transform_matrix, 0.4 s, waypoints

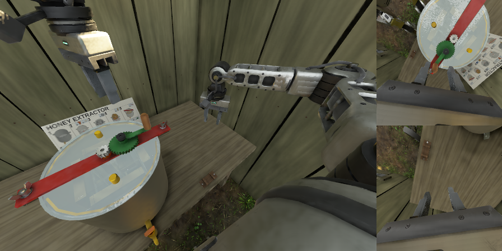R 435 -330 296, 0 0 -100, 75 66 0, 43. L 436 6 515, -1 1 -100, 87 49 0, 43. Base. Head -28 44. Camera 113 -39 668, 64 -34 -69, -47 -88 0
right matrix: -0.663 0.749 -0.002 0.435 0.749 0.663 -0.003 -0.330 -0.001 -0.004 -1.000 0.296; gripper: 0.043
left matrix: -0.489 0.872 -0.011 0.436 0.872 0.489 0.013 0.006 0.017 -0.004 -1.000 0.515; gripper: 0.043
base: 0.000 0.000 0.000
head: -0.490 0.767

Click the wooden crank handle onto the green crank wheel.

done
